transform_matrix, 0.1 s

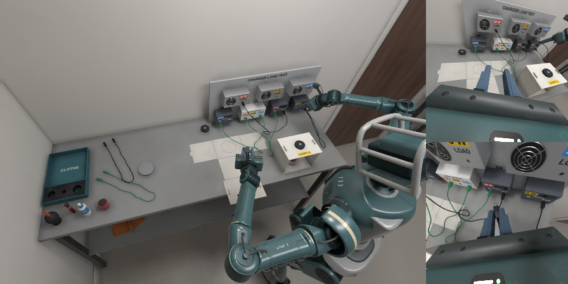R 544 -369 193, 64 2 -77, 5 -100 1, 11. L 476 148 273, 64 -67 -38, -72 -70 1, 27. Base. Camera 108 694 1139, 46 -41 -79, -64 -77 3
right matrix: 0.768 0.046 0.639 0.544 0.039 -0.999 0.025 -0.369 0.640 0.006 -0.769 0.193; gripper: 0.011
left matrix: 0.268 -0.716 0.644 0.476 -0.265 -0.698 -0.665 0.148 0.926 0.008 -0.377 0.273; gripper: 0.027
base: 0.000 0.000 0.000

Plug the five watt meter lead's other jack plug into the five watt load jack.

right matrix: 0.764 -0.119 0.635 0.568 -0.088 -0.993 -0.081 -0.349 0.640 0.006 -0.769 0.217; gripper: 0.000
left matrix: 0.269 -0.716 0.644 0.476 -0.265 -0.698 -0.665 0.148 0.926 0.008 -0.378 0.273
